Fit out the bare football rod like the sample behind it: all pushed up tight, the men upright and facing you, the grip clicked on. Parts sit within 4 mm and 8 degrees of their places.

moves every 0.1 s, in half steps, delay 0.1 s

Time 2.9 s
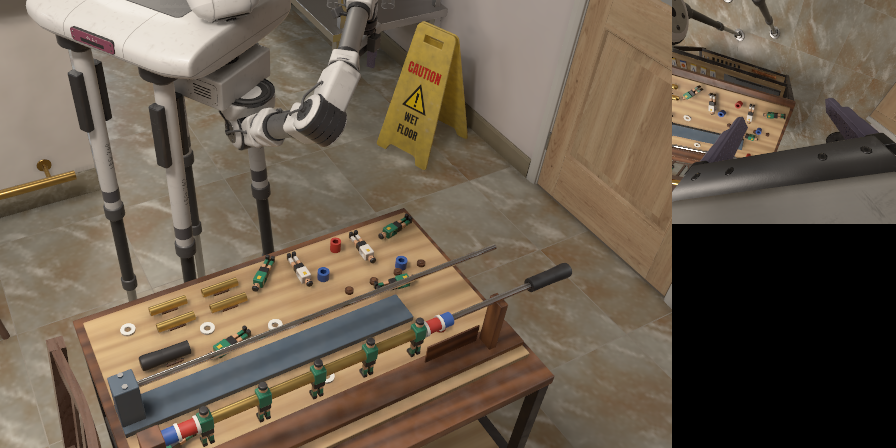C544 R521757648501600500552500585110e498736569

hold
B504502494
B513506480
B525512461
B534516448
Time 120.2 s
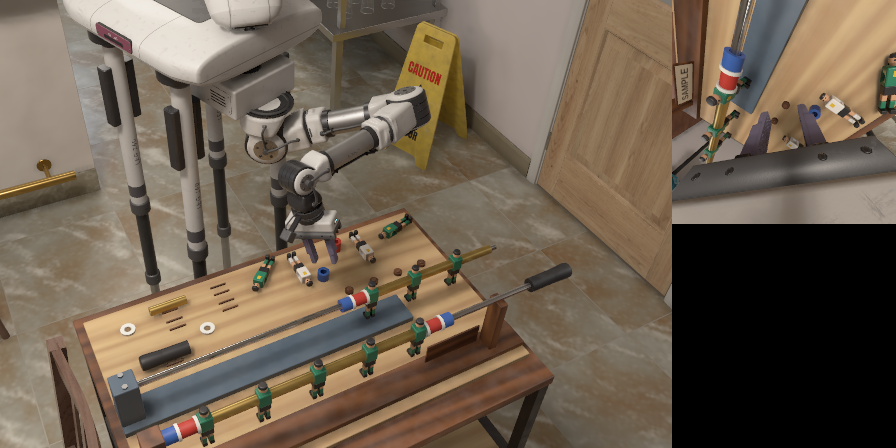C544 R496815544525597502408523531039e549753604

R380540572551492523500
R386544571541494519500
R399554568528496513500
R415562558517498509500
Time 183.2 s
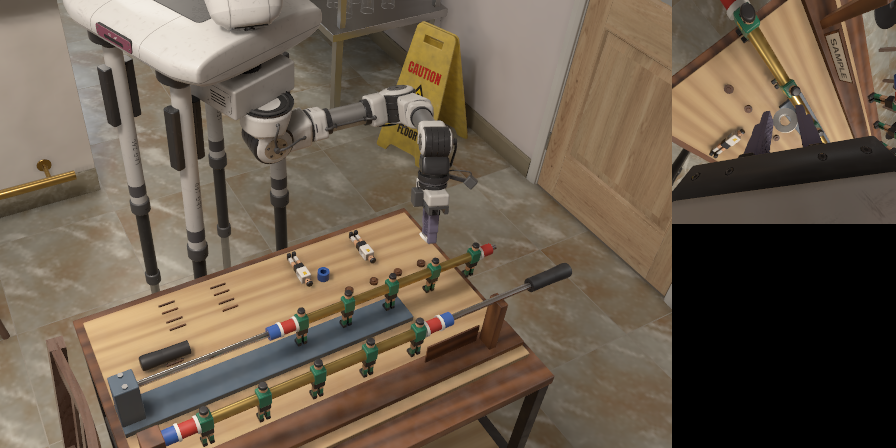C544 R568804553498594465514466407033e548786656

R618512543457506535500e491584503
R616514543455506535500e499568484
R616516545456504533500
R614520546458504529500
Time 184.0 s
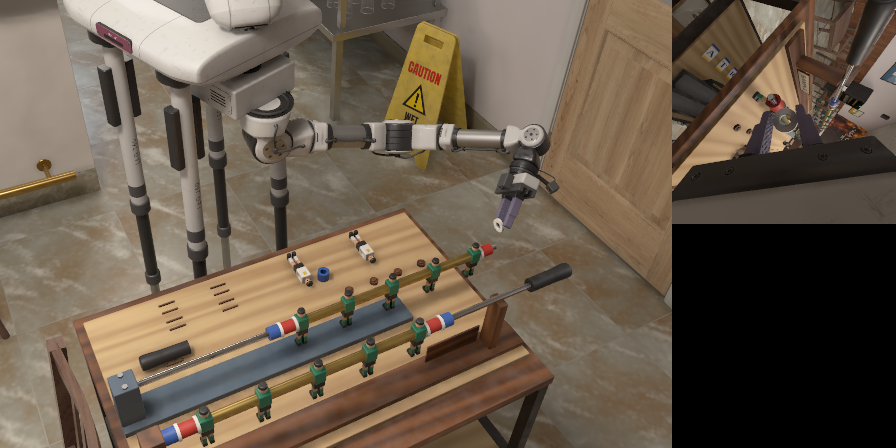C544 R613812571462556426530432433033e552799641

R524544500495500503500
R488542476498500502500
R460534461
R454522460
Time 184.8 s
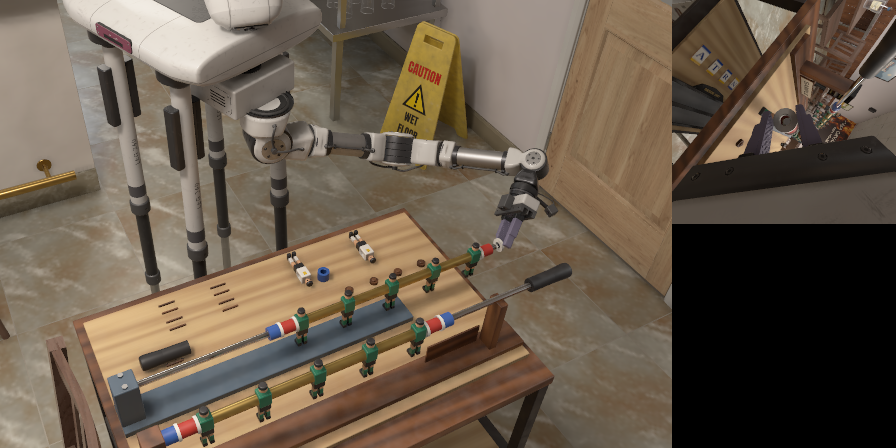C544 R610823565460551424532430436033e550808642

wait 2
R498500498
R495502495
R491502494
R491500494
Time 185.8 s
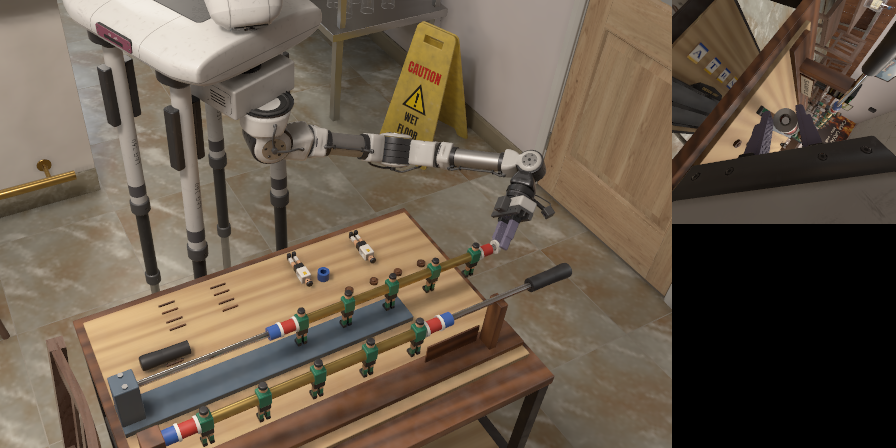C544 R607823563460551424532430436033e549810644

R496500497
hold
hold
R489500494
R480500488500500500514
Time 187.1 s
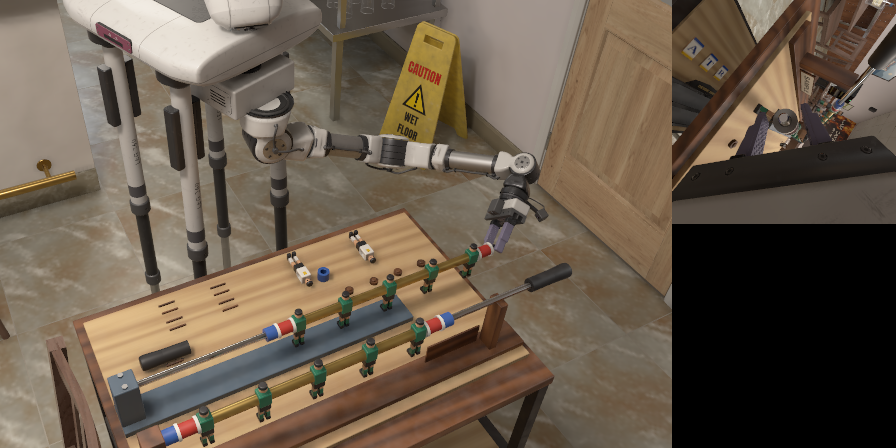C544 R603823561460551424532430436047e547813646

hold
hold
hold
hold
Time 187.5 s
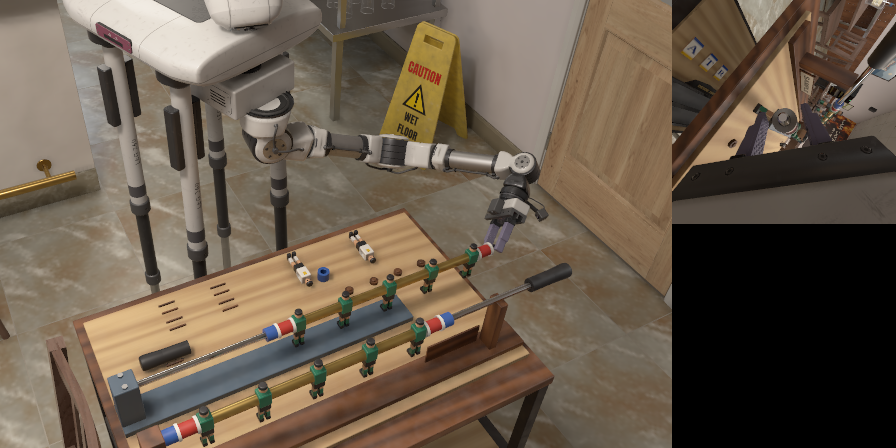C544 R603823561460551424532430436047e547813646

hold
hold
hold
hold
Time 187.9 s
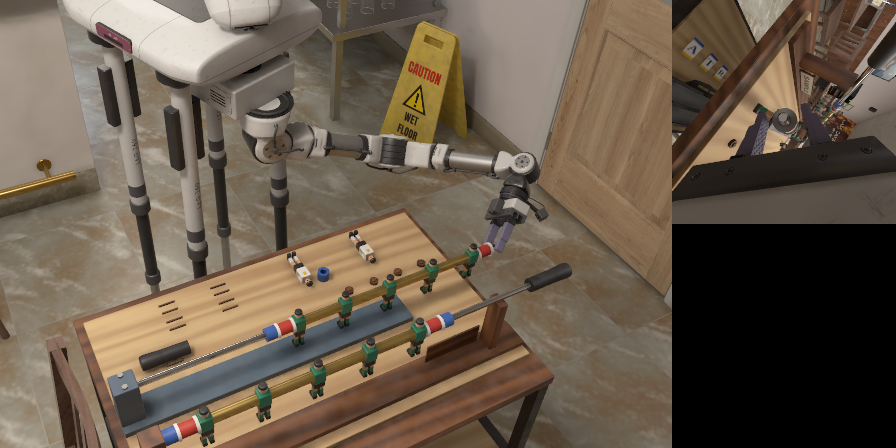C544 R603823561460551424532430436047e547813646

hold
hold
hold
R499484518
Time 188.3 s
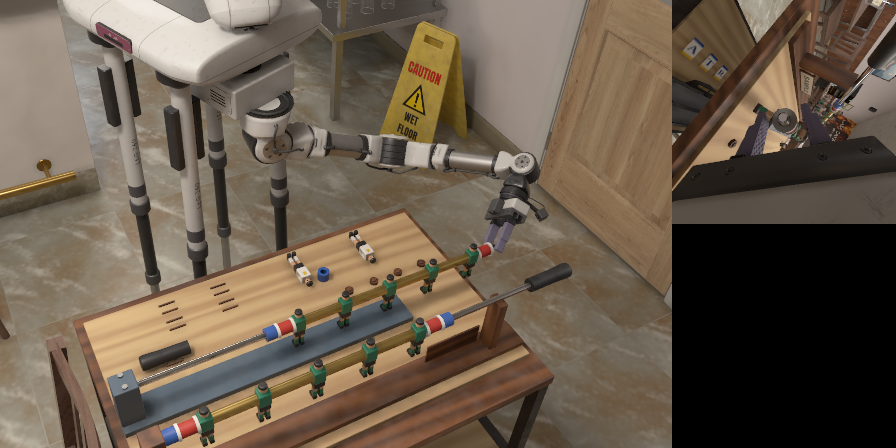C544 R603823561460551424532430436047e547813646

R495466538500500500495
R486444556501500496500
R471436560497504491500
R446442543491510480500
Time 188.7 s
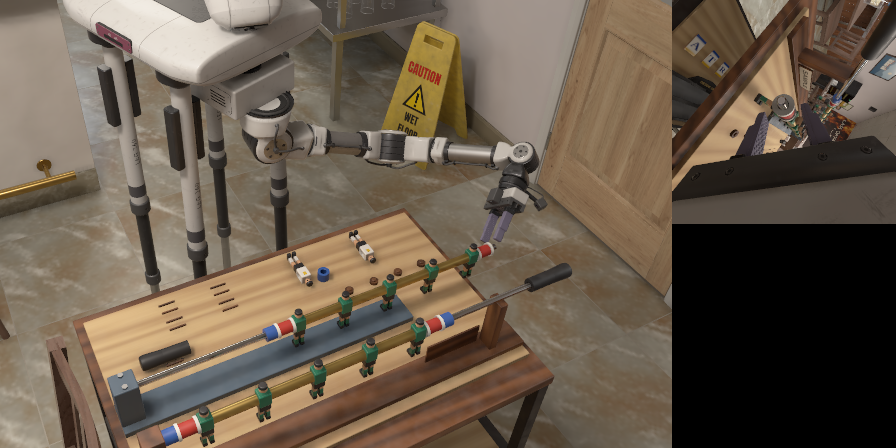C544 R601815569461552424531429436047e545810654

R422458519485518467500
R410478492480526452500
R412490479475532443500
R416502471476538439500
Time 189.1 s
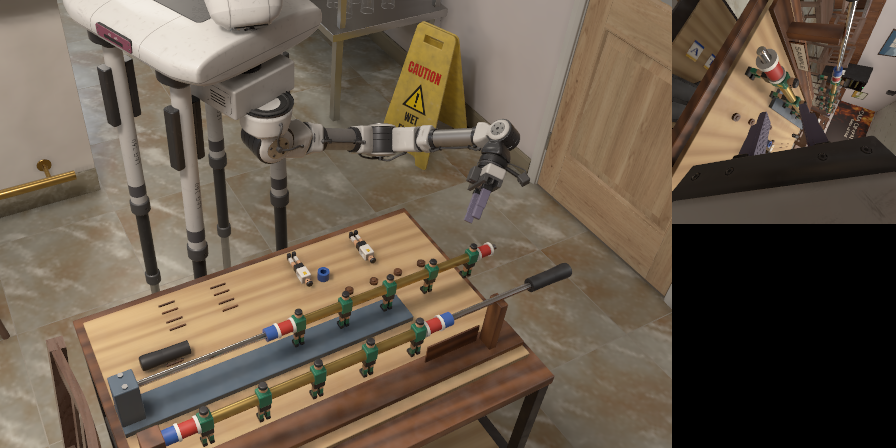C544 R586808572464553423502418442042e538818662

R418508467478540439500
R419510465482544440500
R417512465484546442500e487538483
R416514467485550445500
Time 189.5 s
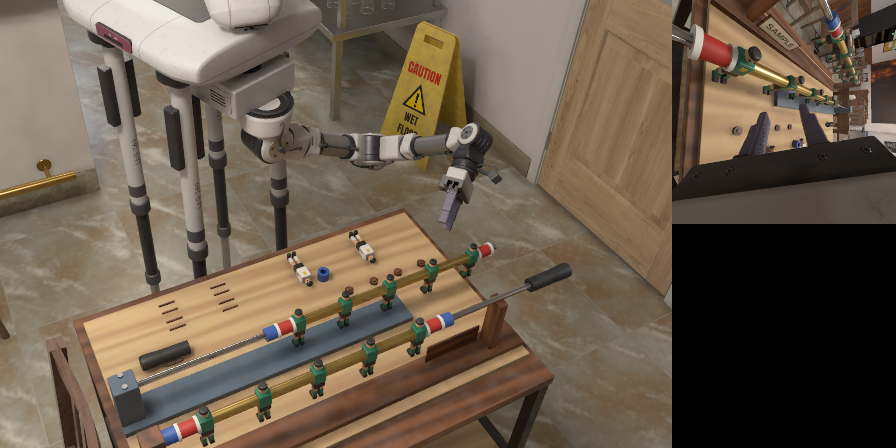C544 R569809565466557426452421462042e534827661

R414516467487552449500
R412518468488558453500
R410518470491562458500
R409518474492564462500
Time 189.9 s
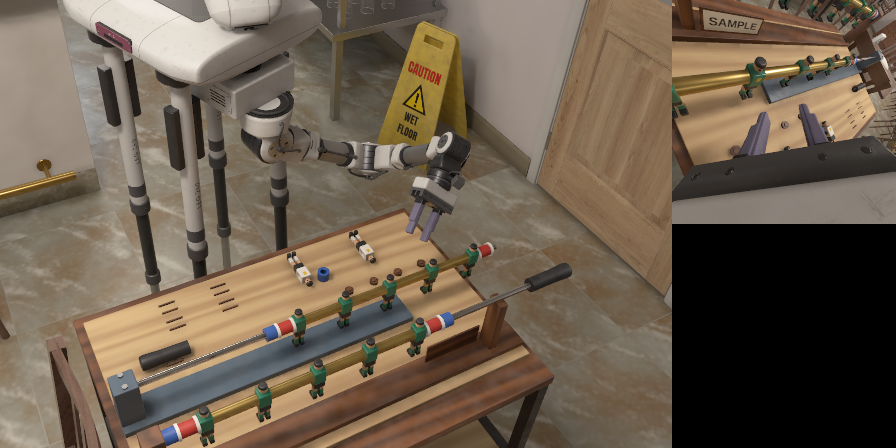C544 R551813559460564434419442494042e534830656

R409518476492566466500e523486476
R406518479491570472500e526478480
R405518483490572478500e527468482
R405516487483572481500e520480481
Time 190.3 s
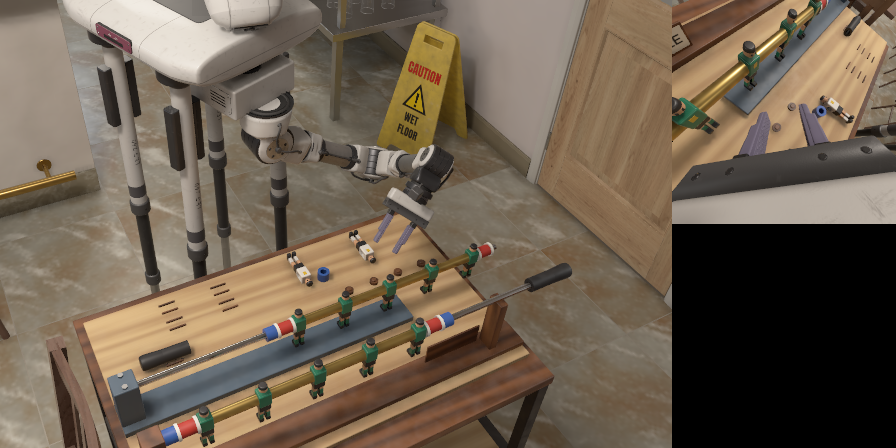C544 R532816554448571453415463538042e539827652

R406518494475568481500e508502475
R400522503467564480500
R399528511463558479500
R411542523469542482500e463540524
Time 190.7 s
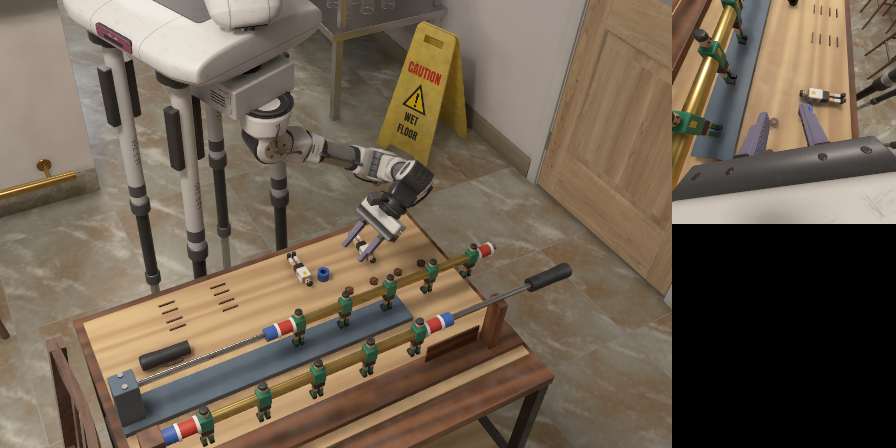C544 R512821554439572467440484578042e538831647

R434558531478528488500e453536547
R463560526489514494500
R486552512
R497532504500500500500
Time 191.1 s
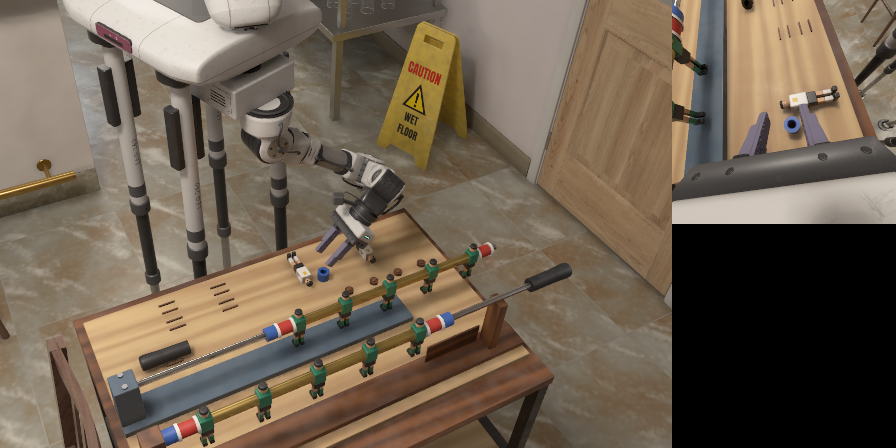C544 R500832559438572468454500589042e529839654

hold
R500502500
R502500498500500500500
hold
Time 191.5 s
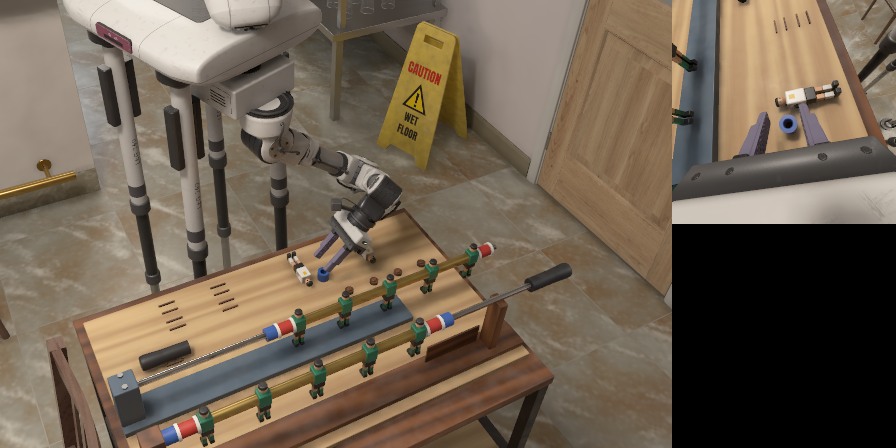C544 R500834559438572468454500589042e528840655

R500504500
R500524502
R500544502
R500550500
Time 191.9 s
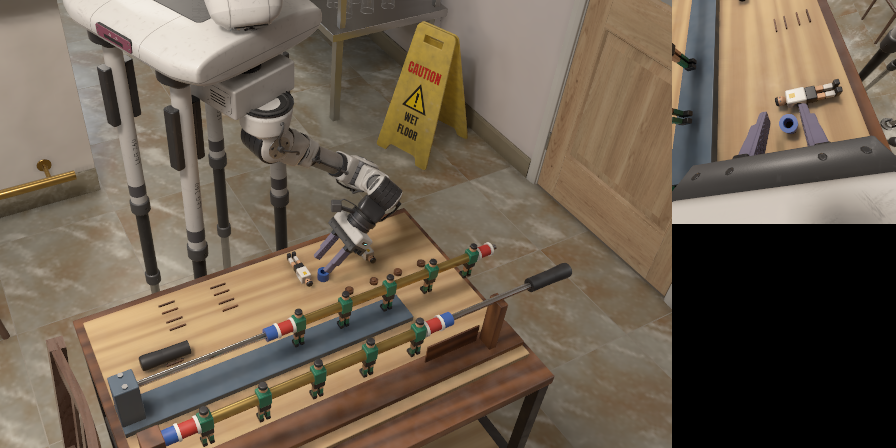C544 R500837559438571468454500589042e525842656

R500544500500500500460
R500528500500500500460
R500514500500500500460
R502504500500500498464
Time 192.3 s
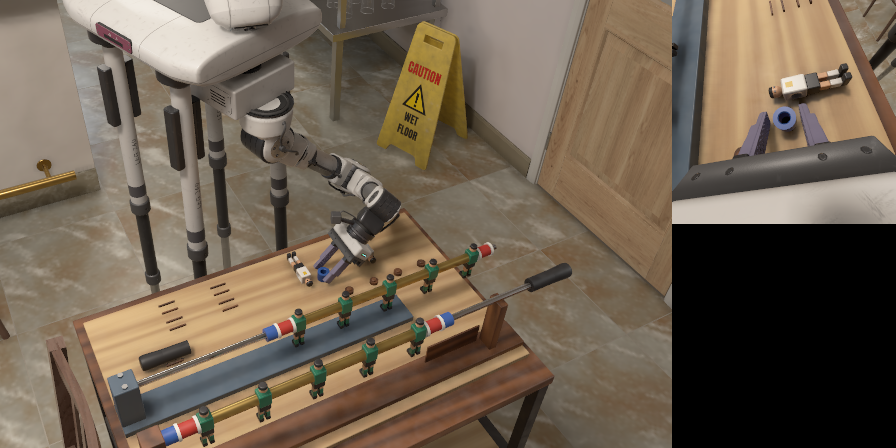C544 R500845559437571468454500589030e521845657

hold
hold
R500502500
hold
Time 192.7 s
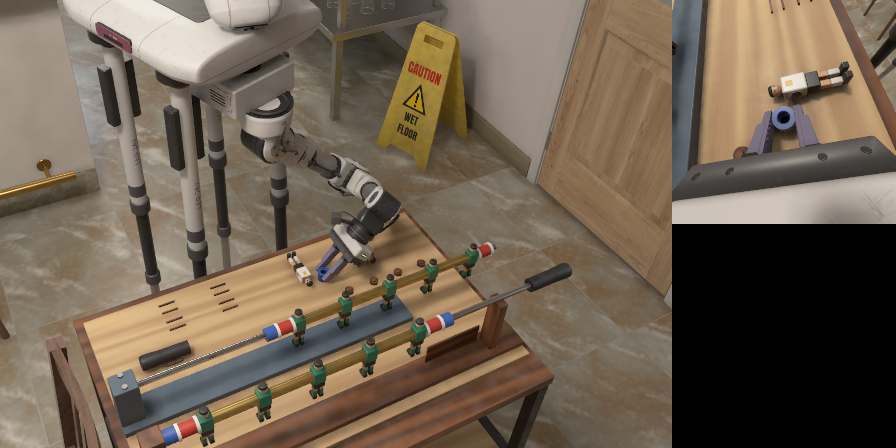C544 R500845559438571468454500589028e521845657

hold
hold
hold
hold
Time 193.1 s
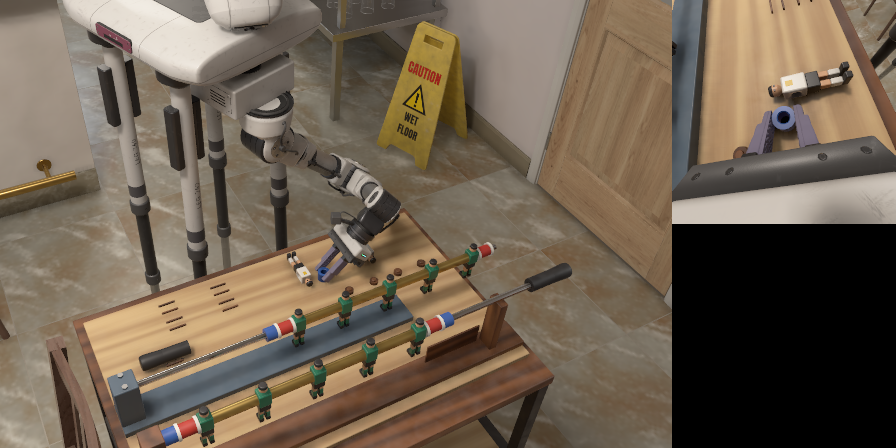C544 R500845559438571468454500589028e521845657

hold
hold
hold
hold
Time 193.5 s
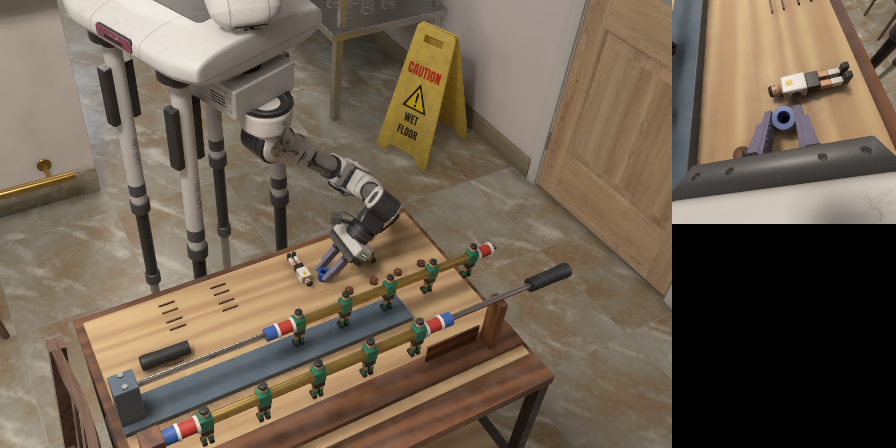C544 R500845559438571468454500589028e521845657

R500478500
R502452500502498500500
R513420506506494503500
R528406513513486508500
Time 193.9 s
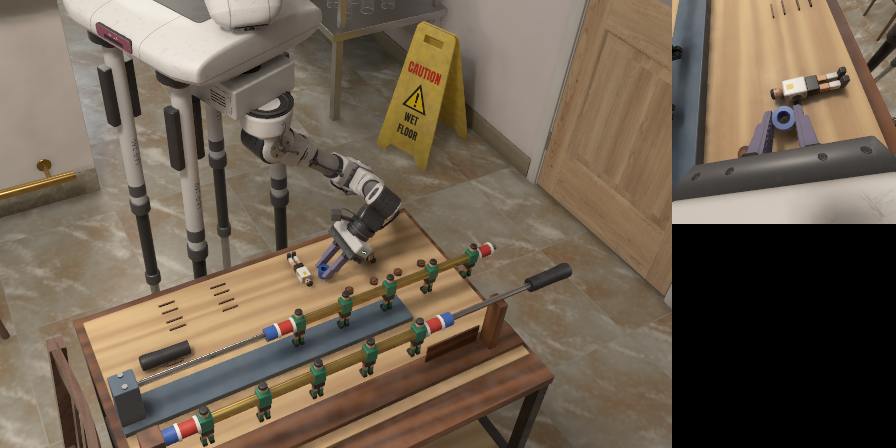C544 R500839559438572468453499588028e527840656

R557410524526470515500
R582426533535456520500
R595446535538446525500
R598464531538442525500
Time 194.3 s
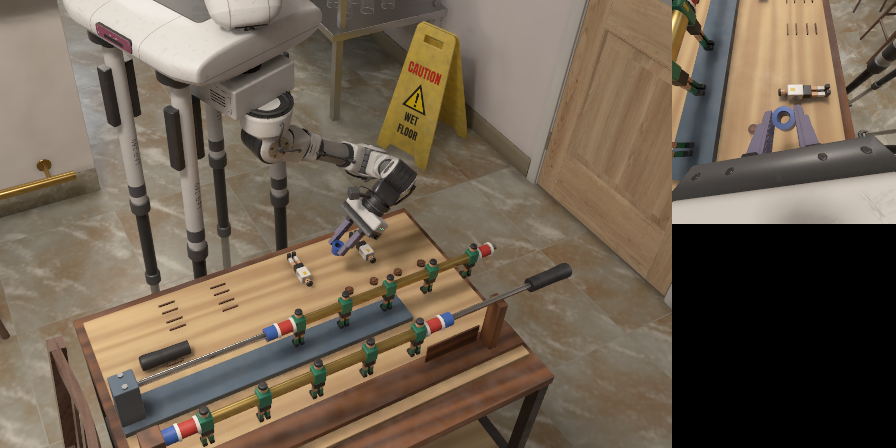C544 R513822564438572467435478573028e534826661

R599478527536438527500
R601484526534436526500
R603490524532436528500
R604492522529438530500
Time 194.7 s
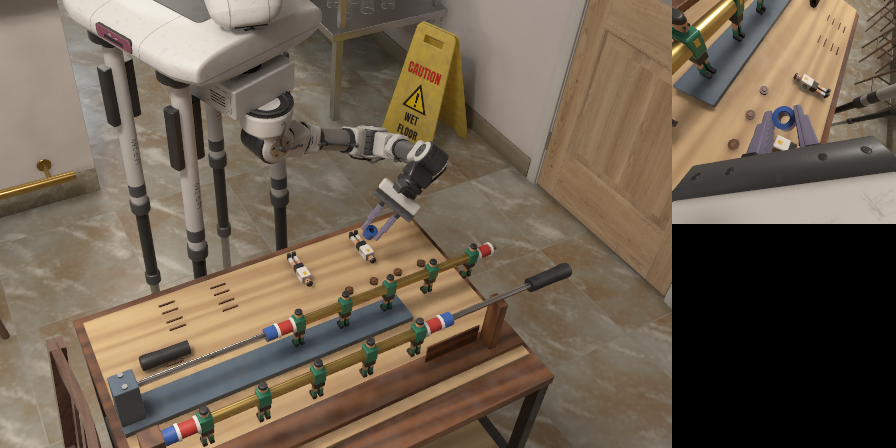C544 R534817570442570458419451531028e534817669

R604496518527438531500
R605498516525438533500
R605500514524440537500
R607502513524440539500
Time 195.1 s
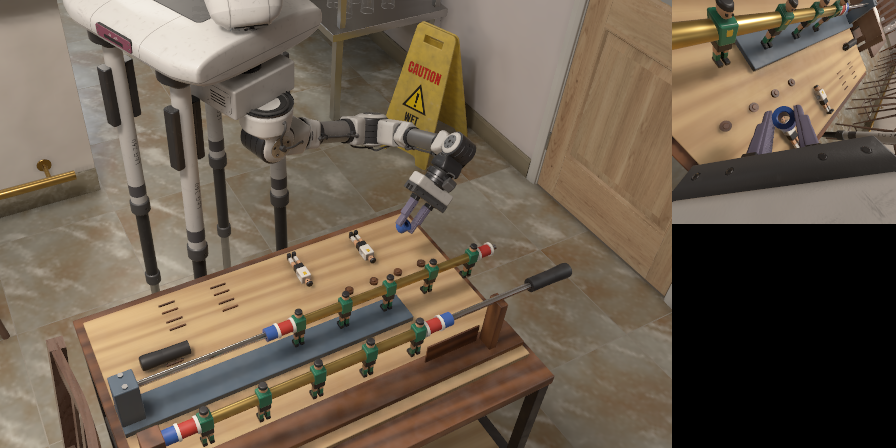C544 R555816573447566447429431485028e535811672

R608504511523442541500
R606504508523442543500
R605504504520444546500
R608508501518444548500
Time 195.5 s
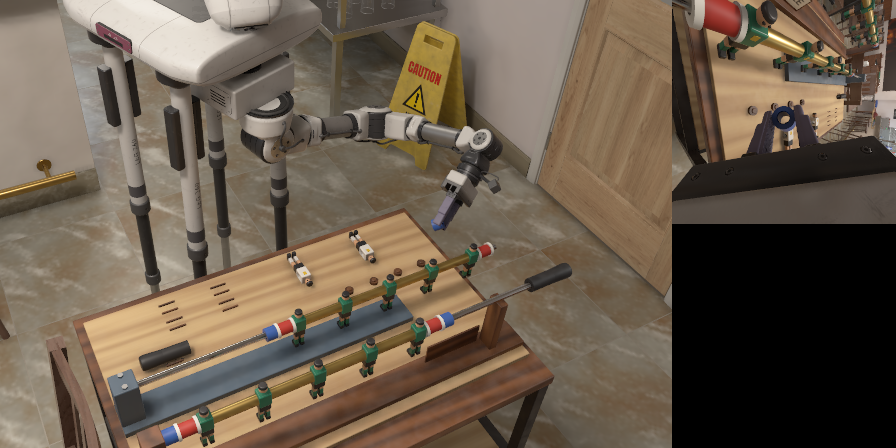C544 R577817576453561436465421450028e538805669

R610510497518446550500
R615510494516450549500
R616512486513458543500
R610518477510468534500
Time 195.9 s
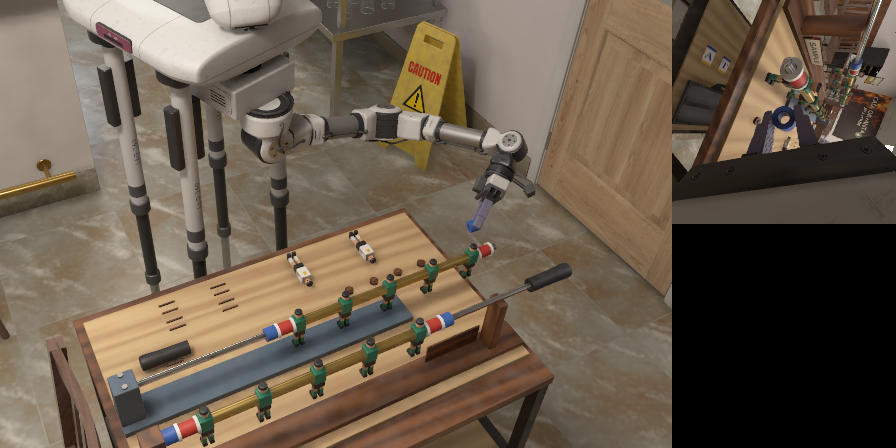C544 R600818575458553426514424437028e546799658

R581520467507482519500
R543520461505492509500
R503516462
R480512466
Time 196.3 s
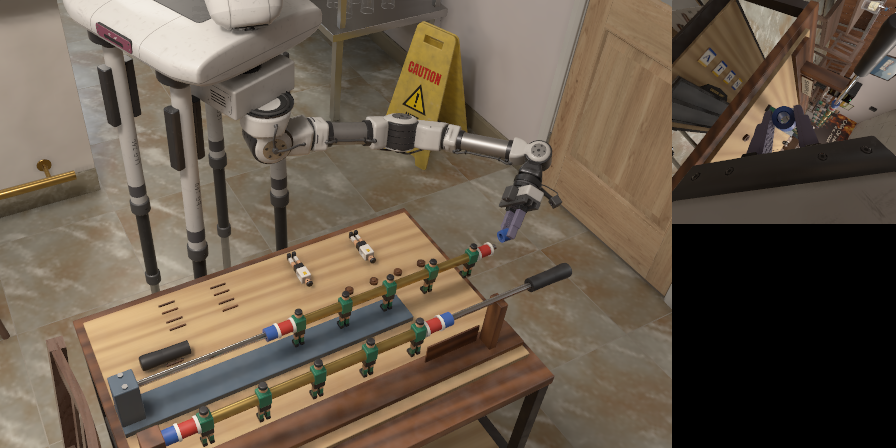C544 R614822569461551424532430436028e552797644

R479508480500500500500
hold
R498500500
hold
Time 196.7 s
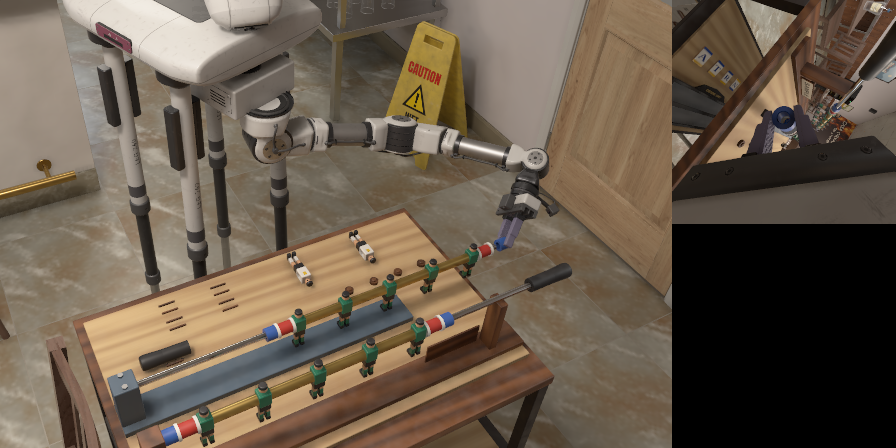C544 R611823566461552424532430436028e551799646

hold
R498500498
R496502497
R495502495
R491502494
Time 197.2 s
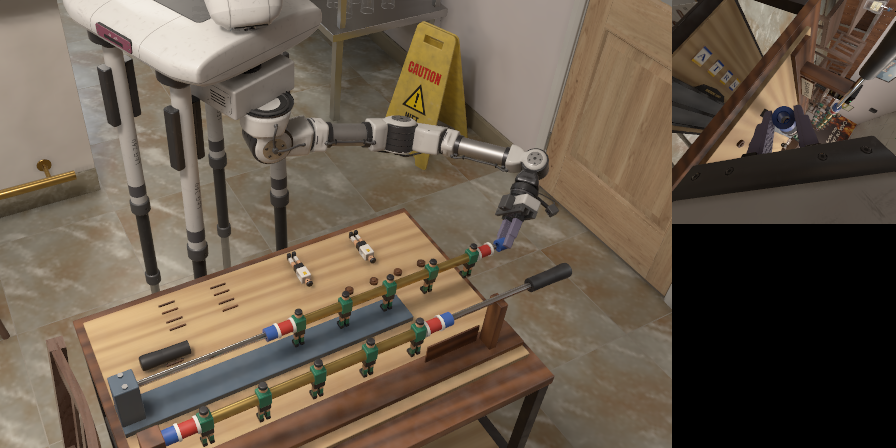C544 R610823565461552424532430436028e550799646

R489500494
R489500496
R491500494
R489500494
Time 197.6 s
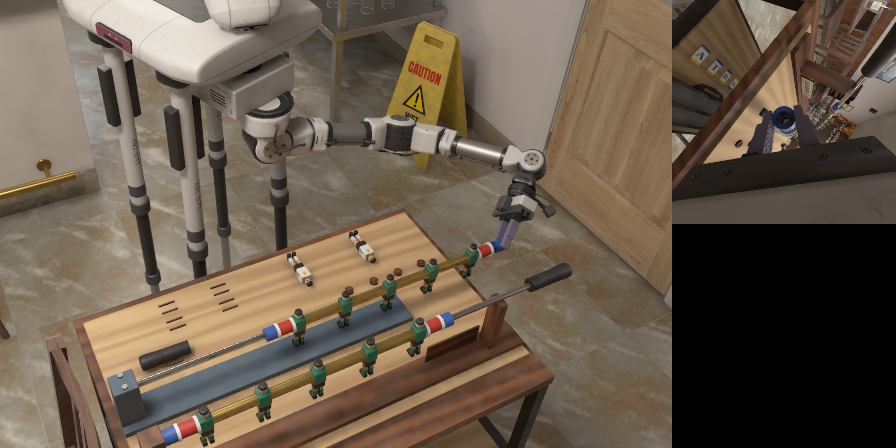C544 R608823564461551424532430436028e550800648

R489502494
hold
hold
hold
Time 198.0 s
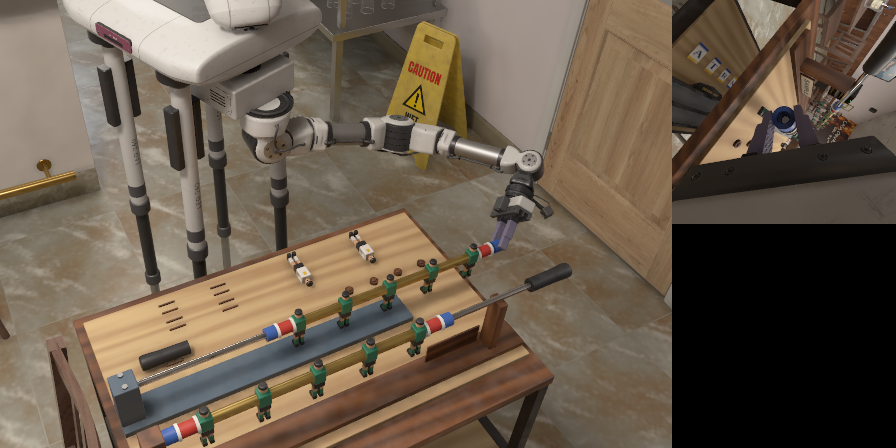C544 R607823563461551424532430436028e549800649

hold
hold
R478502488
R455500476
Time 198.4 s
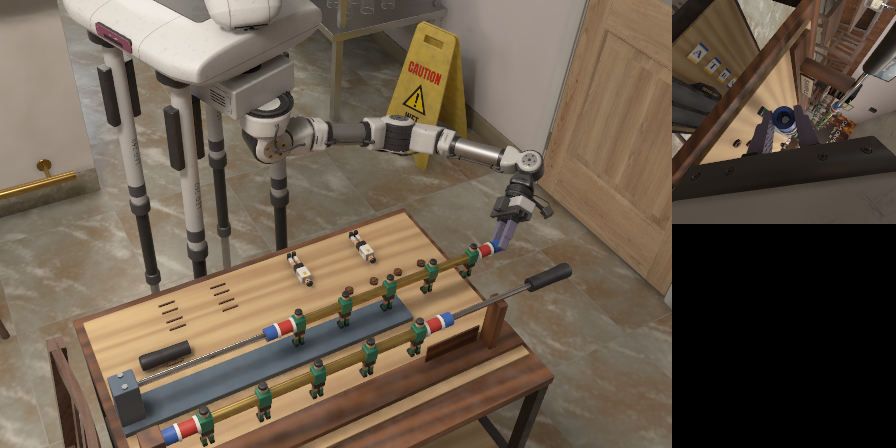C544 R606823563461551424532430436028e549801650

R431502464
R420502458
R415500455
R415502455
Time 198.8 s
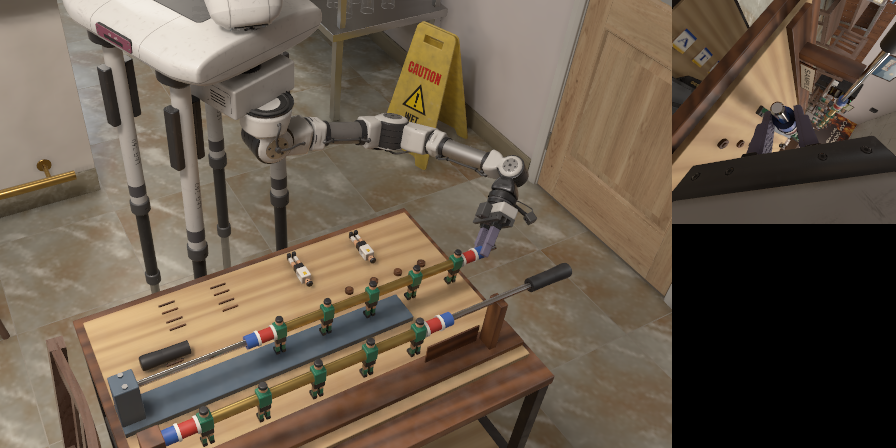C544 R591823555461551424532430436028e545805658

R413502454
R413500454
R413500454
R415502455e490514510
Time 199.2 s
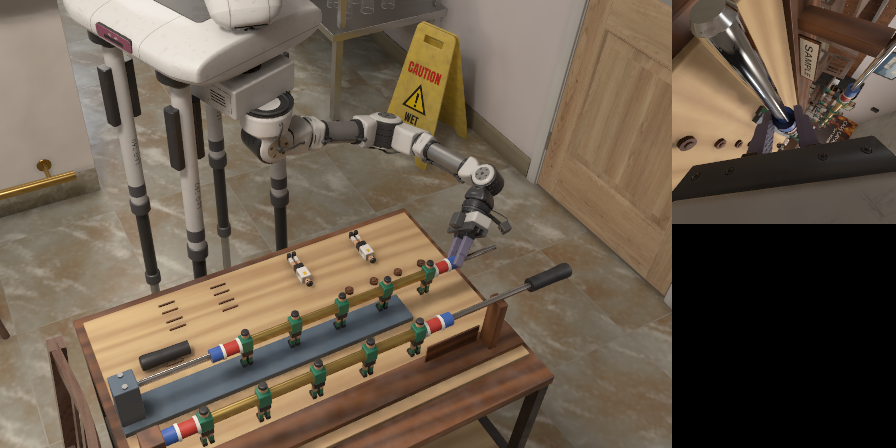C544 R573823546461551424532430436028e542807662

R415500455e493514505
R415500455
R415500455
R420500458
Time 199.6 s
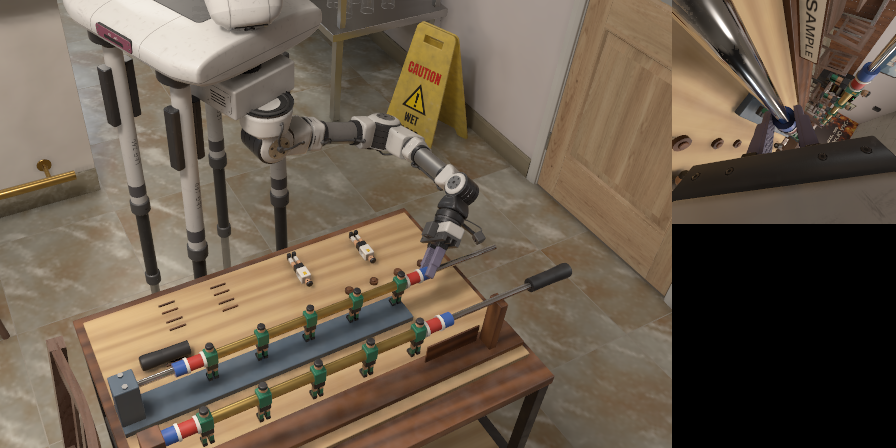C544 R556824537461551424532430436028e541809663

R431500466
R448500475
R470500487
hold
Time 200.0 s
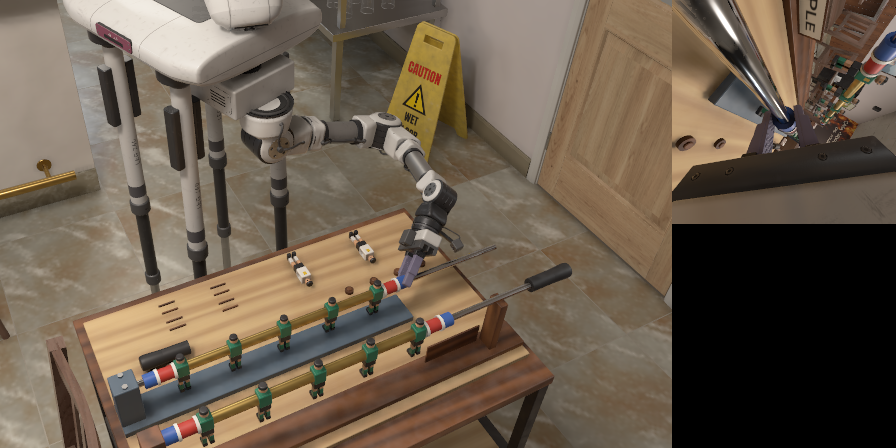C544 R545824531461551423532430437028e542808662

hold
hold
R498500500
R494500499
R492500497
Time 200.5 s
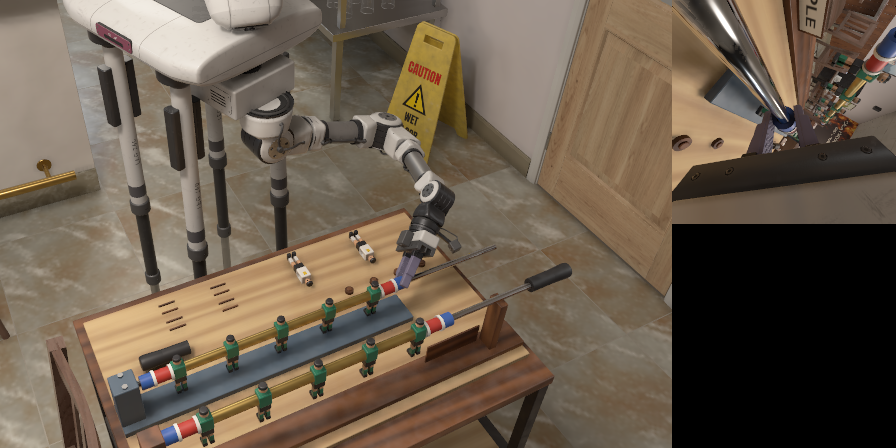C544 R544824531461551423532430437028e542807662

R492500497
R490500496
R490500496
R490500496
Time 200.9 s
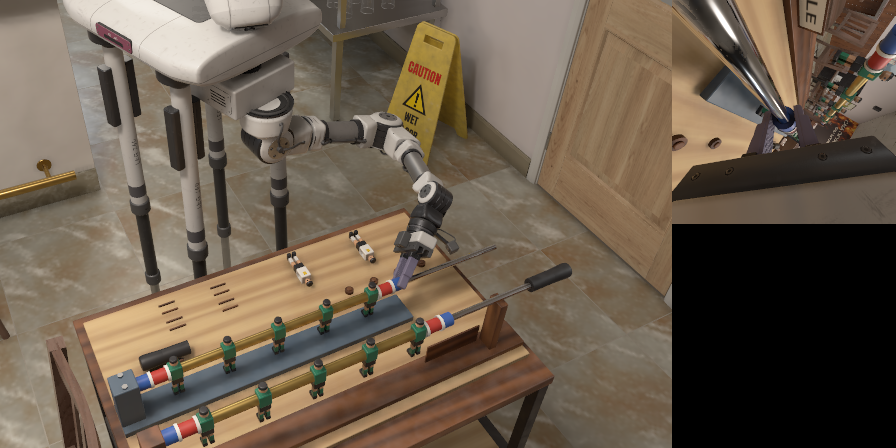C544 R543824530461551423532430437028e542807662

R489500496
R500500500500500500500
hold
hold
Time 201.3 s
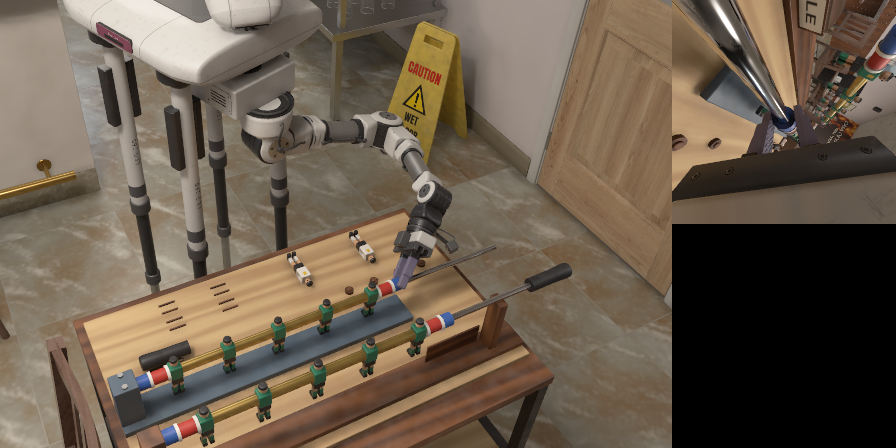C544 R543824530462551423532430437028e542807662

R498500500
hold
hold
R500500500
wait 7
R500500500500500500515
hold
R498500500500502502500
hold
R502500500
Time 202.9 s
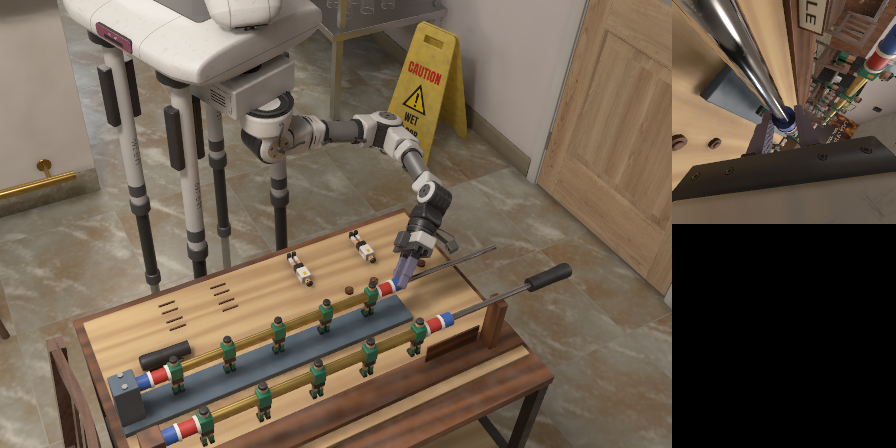C544 R543824530460551423532430437043e542807662

hold
hold
hold
R499486518
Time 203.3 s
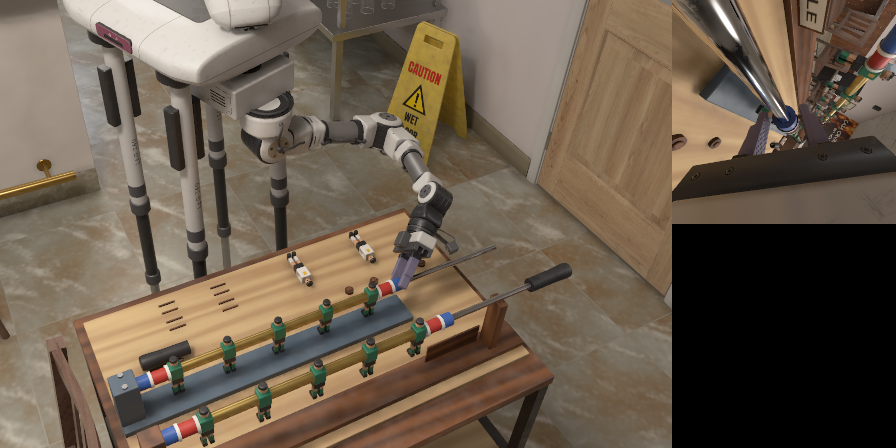C544 R543824530460551423532430437043e542807662

R496470534
R485456542499502496500
R465454537499506492500
R431458524499512482500
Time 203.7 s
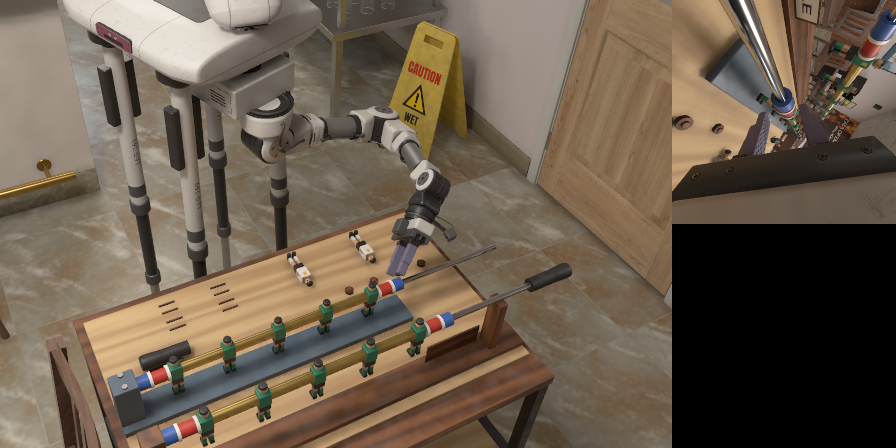C544 R540816537461552424529429436043e539804668

R401464509499522471500
R385474494499534457500
R387482484503544450500
R394490481505548446500e544430435
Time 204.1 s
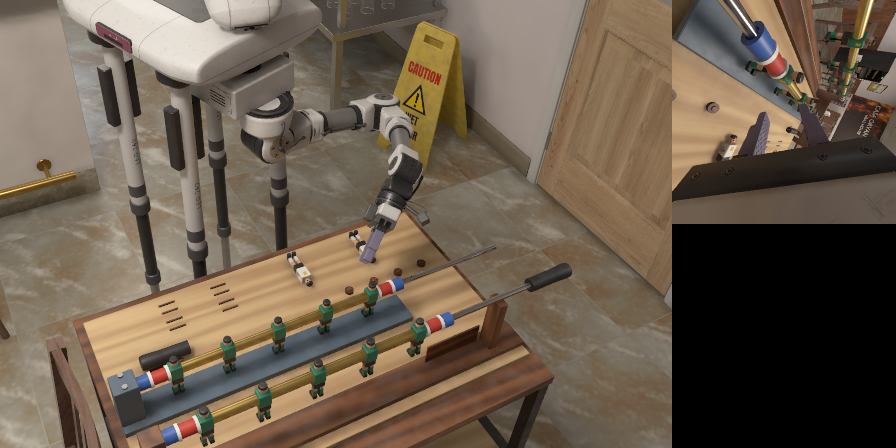C544 R519811537461563433495425434043e543792666

R398494480505552448500
R402498479505554450500
R405498475507556450500
R405500473508558453500
